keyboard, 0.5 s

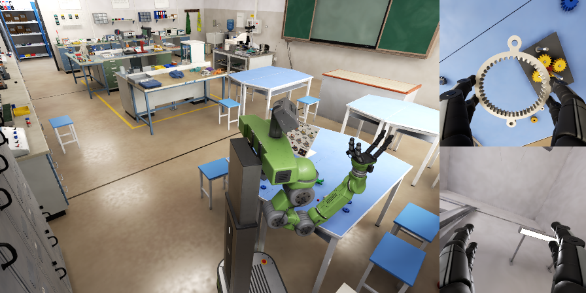R 599 470 843, -7 -99 -10, -96 9 -27, 126, tips 18 -74 147, 18 74 147, -18 74 147, -18 -74 147. L 461 1083 1659, 1 100 0, -99 1 -13, 119, tips 19 68 148, 18 -68 147, -18 -67 147, -18 67 147. Base. Camera 1233, 0 51 86, 100 0 0

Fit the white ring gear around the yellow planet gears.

L> a96 f24 s19 q27 x15
